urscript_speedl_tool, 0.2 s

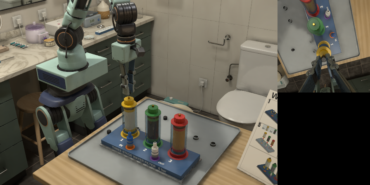R -49 555 1090, 1 100 0, -61 0 -79, 16. Base. Camera 794, -1 47 88, 100 2 0

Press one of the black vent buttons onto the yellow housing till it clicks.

speedl(in_tool([0.003, 0.001, 0.042, 0.00, 0.00, 0.00]), a=5)
rq_move(237)
set_base([0.000, 0.000, 0.00])
